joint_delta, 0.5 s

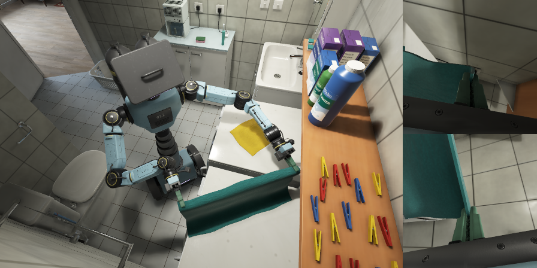R joints 60 22 -58 108 -7 -83 152, 605 -98 1065, 98 -7 -20, 20 -2 98, 3. L joints 74 57 -68 69 57 -17 -68, 716 459 1066, 98 -6 -20, 19 -1 98, 3. Torso joints 234. Camera 901 -129 1975, -53 26 -81, 47 88 -3

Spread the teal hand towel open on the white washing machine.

R363433537612449321450497 L473636436636676457384498 T501
